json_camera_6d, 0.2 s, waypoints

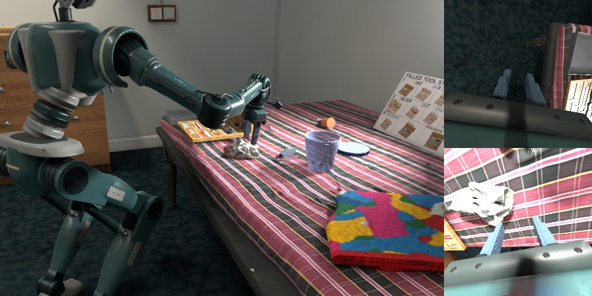R 105 -39 1490, -11 89 44, 37 45 -81, 54. L -538 -268 1878, 17 78 60, 97 -24 3, 28. Base. Camera 575, 0 -94 -34
{"right": {"position": [0.105, -0.039, 1.490], "rotation": [0.922, -0.071, 0.380, 0.370, 0.448, -0.814], "gripper": 0.054}, "left": {"position": [-0.538, -0.268, 1.878], "rotation": [-0.173, -0.576, 0.799, 0.969, -0.243, 0.034], "gripper": 0.028}, "base": [0.000, 0.000, 0.000]}

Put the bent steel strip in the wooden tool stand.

{"right": {"position": [0.143, -0.022, 1.445], "rotation": [0.814, -0.238, 0.530, 0.581, 0.338, -0.741], "gripper": 0.057}, "left": {"position": [-0.538, -0.268, 1.878], "rotation": [-0.173, -0.576, 0.799, 0.969, -0.243, 0.035], "gripper": 0.028}, "base": [0.000, 0.000, 0.000]}
